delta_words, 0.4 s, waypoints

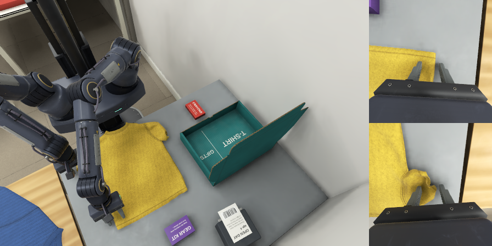R -447 961 344, 0 100 0, -85 0 -53, 46. L -260 963 143, 17 94 -30, -87 0 -50, 44. Base. Camera 985, 0 86 51, 100 0 0

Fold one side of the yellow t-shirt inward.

R down 11 L down 7 away 1 B500500500
